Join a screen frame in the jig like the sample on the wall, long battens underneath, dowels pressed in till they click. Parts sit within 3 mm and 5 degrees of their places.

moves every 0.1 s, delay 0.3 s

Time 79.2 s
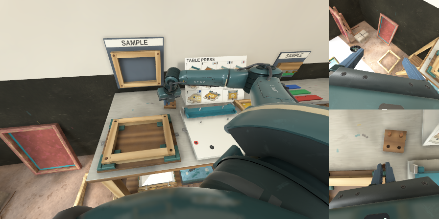C542 R501612377489593534595500531010e576550334 L368553224446566552575509566110e402565137 E463541

R499502481
R500501492500499500500
R500500498
hold
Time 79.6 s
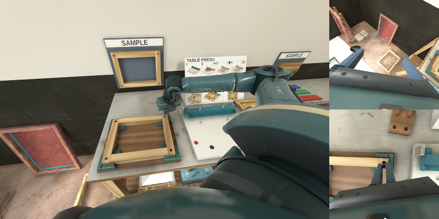C542 R500613361487594533592500538010e580551331 L368553224446566552575509566110e402565137 E463541

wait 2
R498505505
R496509509
R496511508
R498509505
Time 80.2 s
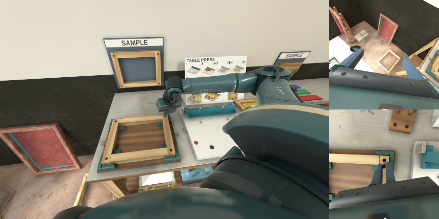C542 R500613360487593533592500538010e581551331 L368553224446566552574509566110e402565137 E463541

R500507502
R500506500
R500505500
R500505500
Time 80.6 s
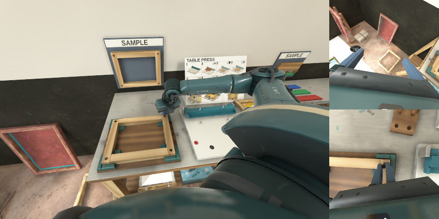C542 R499617363487594533592500538010e579552332 L368553224446566552574509566110e402565137 E463541

R500505500
R500505500
R500504500
hold
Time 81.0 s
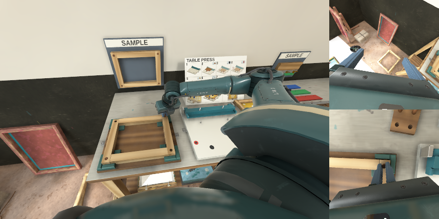C542 R499619363487593533592500538010e578553332 L368553224446566552574509566110e402565137 E463541

hold
R500500500
hold
hold
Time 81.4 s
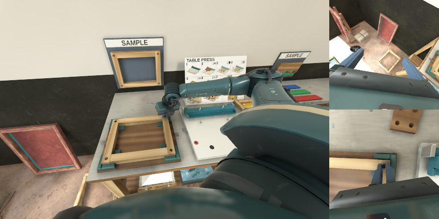C542 R499621363487593533592500538010e578553332 L368553224446566552574509566110e402565137 E463541

R500500500500500500510
R500500500500500500509
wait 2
R500497500
R500491500
R500489502
